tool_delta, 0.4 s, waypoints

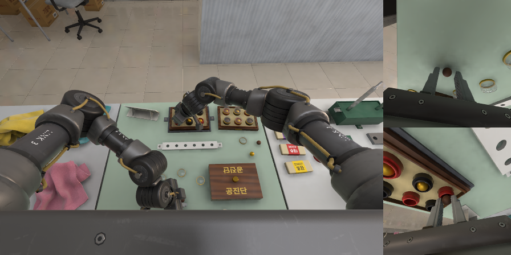R -65 676 470, -37 89 27, -58 0 -81, 19. L -36 702 119, 33 94 9, -26 -1 97, 33. Base. Head 0 58. Camera 722, 0 85 53, 100 0 0

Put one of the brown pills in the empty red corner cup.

R499500499500500501515 L500500500500500500484
